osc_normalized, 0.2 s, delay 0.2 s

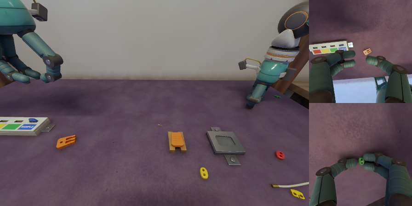R 523 -332 -1, 0 0 -100, 72 -70 0, 12, tips 0 -15 129, 12 14 130, -12 14 130. L 417 235 133, -1 0 -100, -17 -98 1, 22, tips 0 20 129, 12 -19 130, -12 -19 130. Base. Head 0 36. Camera 195 0 240, 81 0 -59, 0 -100 0

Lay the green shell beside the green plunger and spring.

[0.000, 0.000, -0.003, 0.000, 0.000, 0.000, 0.96, 0.000, 0.000, 0.000, 0.000, -0.007, 0.000, 0.000, -0.014, 0.000, 0.000, 0.000, 0.000, 0.000, 0.000, 0.000, 0.65, 0.000, 0.000, 0.000, 0.000, 0.000, 0.000, 0.000, 0.000, 0.000, 0.000, 0.000, 0.000, 0.000, 0.000]
